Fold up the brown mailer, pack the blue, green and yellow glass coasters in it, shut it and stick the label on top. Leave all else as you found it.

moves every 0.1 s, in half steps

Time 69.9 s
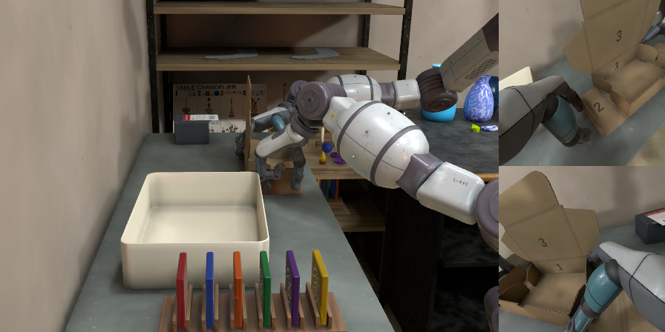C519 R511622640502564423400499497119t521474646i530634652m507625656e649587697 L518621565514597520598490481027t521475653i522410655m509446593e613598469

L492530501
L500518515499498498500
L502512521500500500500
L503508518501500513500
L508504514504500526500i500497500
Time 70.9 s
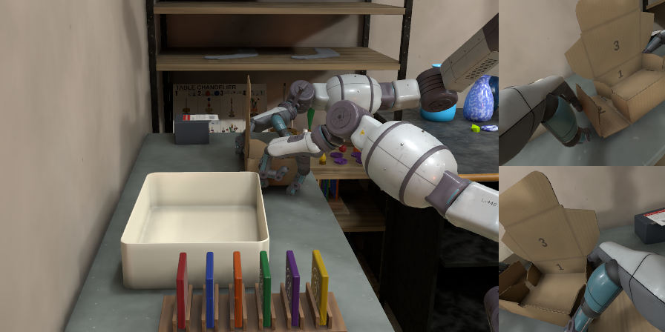C519 R511622640501564423400499497119t521474646i529634652m507625656e649587697 L517621568478594525596526487027t521475653i522410654m509446593e628607466

L508480529505486528500
L505476528502484521500
L502476527501484513500
L499486518500490506500
L499494507
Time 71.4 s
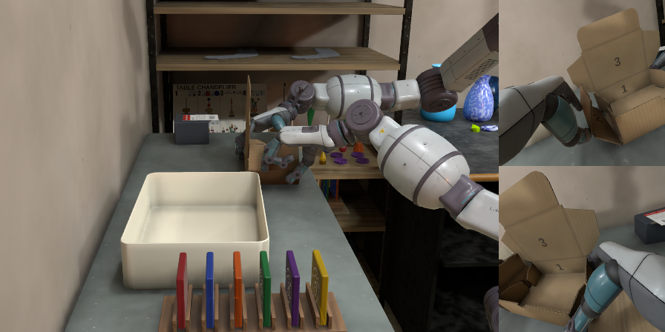C519 R511622640501564423400499497119t522474646i530634652m507625656e649587697 L518615574459589523591542500028t521475653i521407655m509446593e635615478

Li500500501
Li500501500
L497500503t500502500i500499500
L493494516t500504500i500496499
L490488528t500501500i500498499
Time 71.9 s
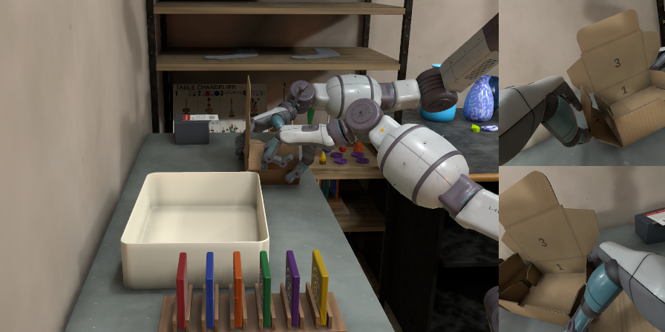C519 R511622640502564423400499497119t522474646i530634652m507625656e649587697 L517614575459588523591542501029t521476653i522407655m509446593e635615479

L491486536500504500500t500504500i500495500
L492488538498506501500t500502500e472494520
L491490541496508500500t500505500i500492500e466490516
Rt499512504i499480506m500495501 L491490542491514499500t500502500i500495500
Rt499504501i500493502m500498500 L493490535489522500500t500503500i500494500
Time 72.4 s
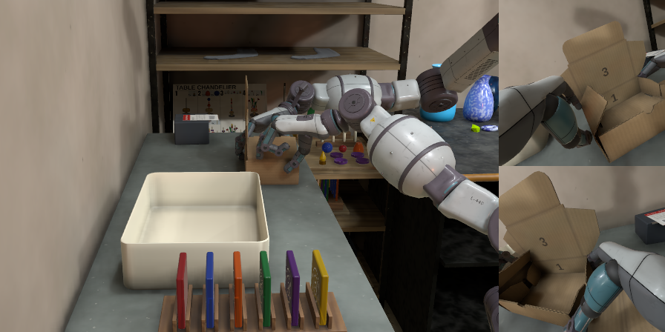C519 R510622640501564423400499497119t522474646i530635652m507625656e649587697 L515610585460589522590542493036t521481653i521402654m509446593e627613484

Rt499500500i500499500m500499500 L496494528490530502500t500499500i501500500
Rt499501500i501498501m500499500 L501500523491536499500t501496500i501503500m500500499
Rt500502501 L505504522490538497500t501491500i502508500m500500497
L507506523488540496500t501485498i502514499m500501496
Rm500499500 L508510525487542495500t501485497i502516498m500500496
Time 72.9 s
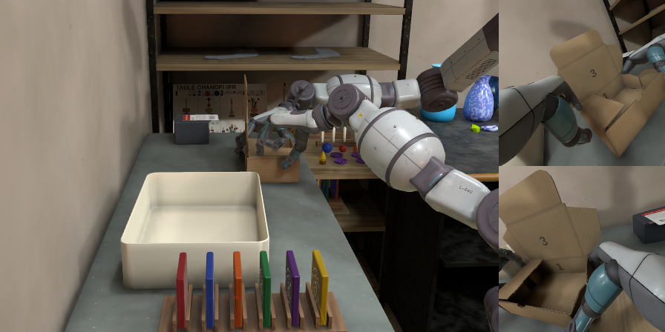C519 R511623640502563423400499497119t521472644i530638650m508626655e649587697 L516609589466591522584540465026t522473653i522408654m509446590e617604475

Rt501503502i500496502 L501512513485540495500t501481496i502520496m500500496e445440451
Rt501504502i500495502 L499512507487538495500t502488498i501510498m500500496
Ri500494503 L498512505491538493500t503493500i500504500m500500496
Rt501505502i500493503m498498501 L494512507494540492500t503498500i499496501m500500496
Rm498497501 L494514507494540492500t503500501i499495502m500500496
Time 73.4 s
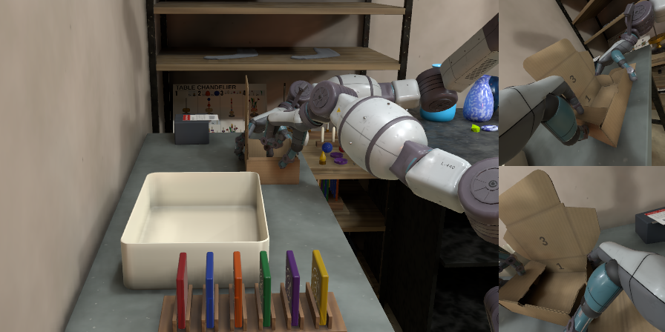C519 R511623640502564423400499496119t522472645i530638650m508626655e648587697 L517611591477595521567532433015t519467652i523418653m509446584e603589465

Ri500491504 L493514505494538492500t503501501i499494501m500500497
Rt500505502i500491504 L493514505494538492500t503502501i499496501m500499499
Ri500490504m498497500 L493512505495540493500t502502500i499497500m500499502
Rt500506502m498496500 L494510502498540494500i500498500m500500504
Ri500489504m497496500 L496510500498536496500t501501500m500500505
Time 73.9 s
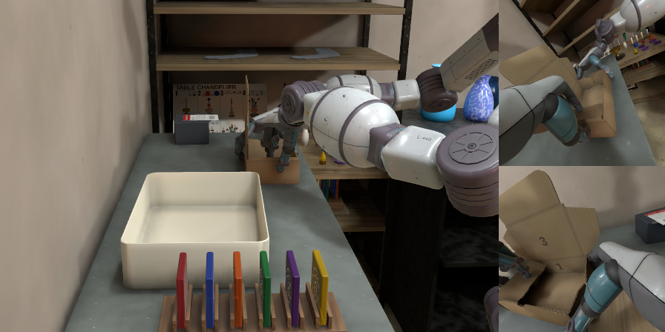C519 R511623640502564423400499496119t523472645i530637651m508626655e649587697 L516613593489597522540525412024t521472653i522410654m509445584e592575463

L497508499499522498500i500499500
Rt499506502i500489504 Lt500501500m500500503
Rt499506502i500489504 Lm500500503
Rm497495501
Rt498506502 Lt500499500i500501500
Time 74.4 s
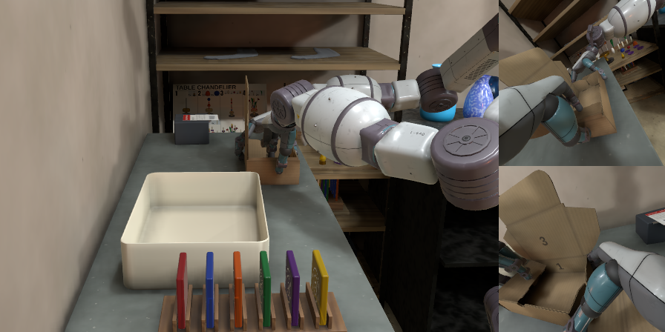C519 R511623640502564423400499496119t523473645i530637651m508626655e649587697 L516614593492597523531524408025t521473653i522409654m509445589e591573463

Ri501487504 L497504499500504500500t500497500i500503500
Ri501487505m498495502 L493504499504518500500t501494500i501505500m500500499
L490506497507528501500m500500498
Ri500489504 L489512494512526502500i500505499
Rt498507502m497494501 L493516492512520502500t499495499i500505499
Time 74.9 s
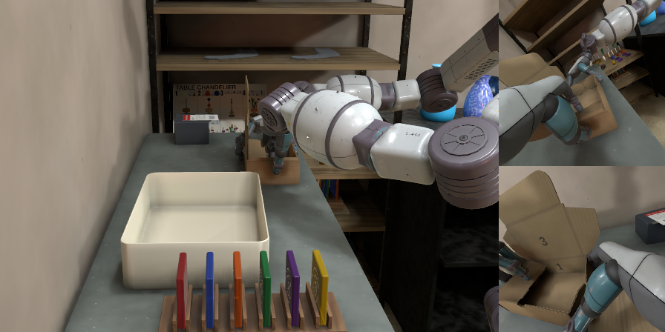C519 R511623640501564423400498497119t523473645i530636651m508626656e649587697 L515614592495595529516530406022t522470653i522411655m509445588e590574465

Ri500486505 L496518491509510501500
L498520490i501505499
Rt498508503m497500500 L501526491502500499500
Rt499509503i500489504m498501499 L501530493t500499500
Rt499511504 L500534496
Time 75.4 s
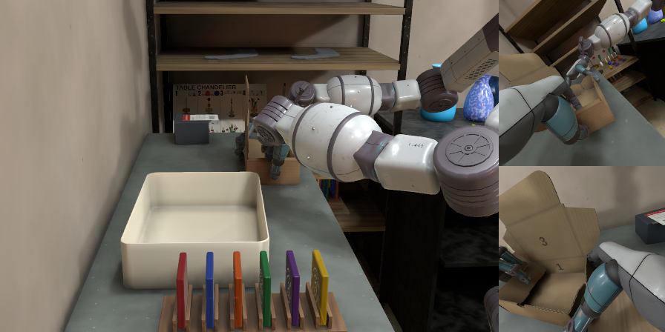C519 R511623639501564423400498497119t523474645i530637651m508626655e649587697 L515618591495594534511535407017t521467652i522413654m509445586e593577465

L501540497497500497500i500504500
Rt499508503 L499542498488500496500t501498500
Rt499506502i500488505 L500542500479500496500
Rt499505501m498499500 L500542500476500495500e475478512
Rt499504501i500489504 L500540500475500493500t500497500i500503500
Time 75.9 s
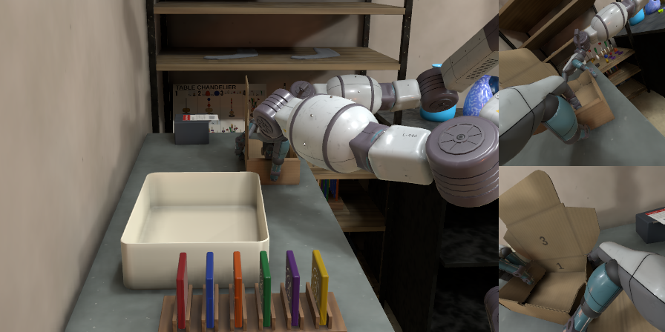C519 R511623640502564423400499496119t523475646i530638650m508628654e648587697 L515619591495597523511523403016t522466652i523416654m509444581e588573467

L500540500475500493500
Rt498504501 L500538500478500494500t500496500i500504500m500501505
Rt498506502i500489504 Lt501494499i501505499
Rt498507502m498498501 L501534497496498495500t501493499i501506499m500500505
Ri500489504 Lt500492499i501507499
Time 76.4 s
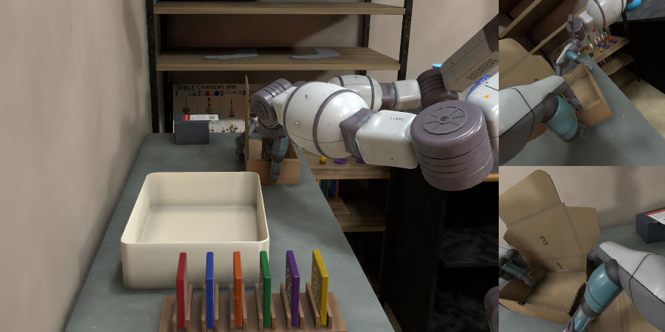C519 R511623639502564423400499496119t523475646i530637651m508628654e649588697 L515620591497600509512509401011t522464653i523419654m509445578e583568471

L501532497498500496500t500492498i501507499m500501505
Rm498497501 Lt501490498i501508499
Rt498507503i500488505 L501522497t501488497i501509498
L502508495t501487497i502510498
L502502495506500498500t501486496i502511497
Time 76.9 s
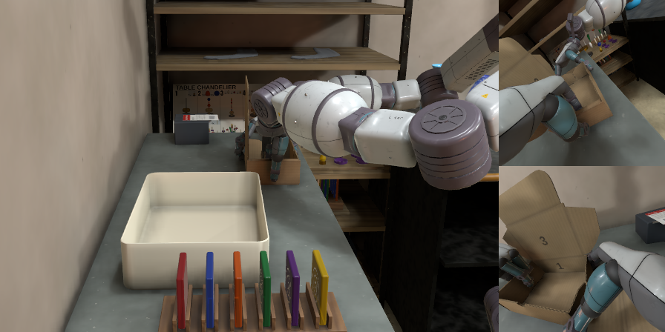C519 R511623640502564423400499496119t523474646i530639650m508627655e649587697 L515620591498600508512508401008t522462653i524423654m509444580e583568471

Rt498506502i499487505 L500498496513500499500t502485496i502511497
Rt498506501i499489504m498500500 L500498496520500501500t501483496i501511497
Rt498505501 L500502494526500500500t502482495i501510497
Ri500490504m498501500 L500504494529500501500t502480495i501510497
L500506496529498501500t502479493i502511496
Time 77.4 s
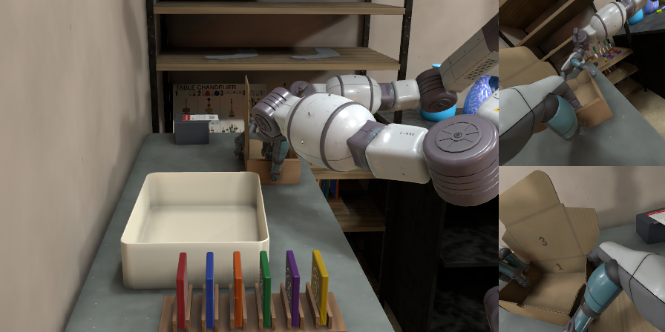C519 R511623639502564423400499496119t522473645i530638650m507627655e648587697 L515619590497597525511525404004t522461653i524428653m509445583e589574466

L499508498520498501500t502478493i502512496
Rt500507503i500490504m499499501 L500506500509500501500t502478493i502513496m500500499
Ri500489504m499499500 Lt502478492i502513495
Rt500507503 L500506504t502477492i502514495
L500506504i503515494m500500499
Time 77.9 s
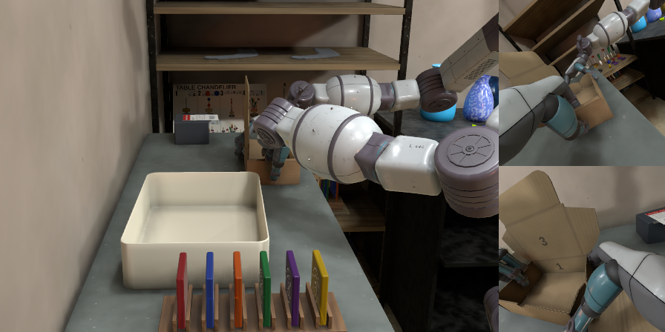C519 R511623640502564423400499496119t522474646i530637651m508628655e648587697 L515619589495594533511533406002t522459653i524429653m509444582e593577465

Rt500506502 L500516504t503477492m500500498
Rt500505502i500490504 L500528506t502479493i502513495m500500497
Ri500490504m498499501 L500530506493500499500t502481494i501511496
Rt500504501i500490504 L501532508483500496500t501483495e479484511
L499534509478500494500t501484495i502510496
